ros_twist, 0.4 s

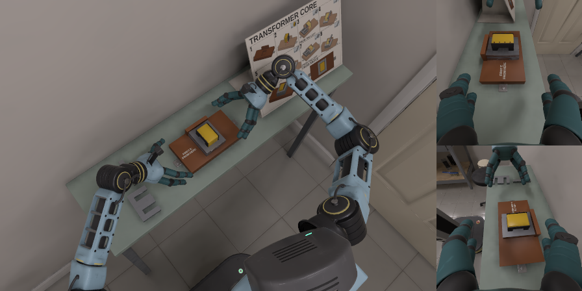R 492 -273 138, 7 76 -64, 100 -8 0, 112, tips 19 -66 131, 19 66 131, -19 66 131, -19 -66 131. L 504 -57 87, 0 -77 -64, -100 0 -1, 112, tips 19 69 130, 19 -70 130, -19 -66 131, -19 66 131. Base. Camera 140 153 1075, 29 -32 -90, -64 -77 7

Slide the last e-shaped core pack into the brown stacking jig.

right_twist: {linear: {x: 0.000, y: 0.000, z: 0.000}, angular: {x: 0.00, y: 0.00, z: 0.00}}
right_gripper: {position: 0.112}
right_thumb: {thumb_x: 0.000, thumb_y: 0.000, thumb_z: 0.000}
right_index: {index_x: 0.000, index_y: 0.000, index_z: 0.000}
right_middle: {middle_x: 0.000, middle_y: 0.000, middle_z: 0.000}
right_ring: {ring_x: 0.000, ring_y: 0.000, ring_z: 0.000}
left_twist: {linear: {x: -0.042, y: 0.219, z: 0.000}, angular: {x: 0.00, y: 0.01, z: -0.02}}
left_gripper: {position: 0.111}
left_thumb: {thumb_x: 0.000, thumb_y: -0.005, thumb_z: 0.001}
left_index: {index_x: 0.000, index_y: 0.002, index_z: 0.000}
left_middle: {middle_x: 0.000, middle_y: 0.000, middle_z: 0.000}
left_ring: {ring_x: 0.000, ring_y: 0.000, ring_z: 0.000}
cmd_vel: {linear: {x: 0.000, y: 0.000}, angular: {z: 0.000}}
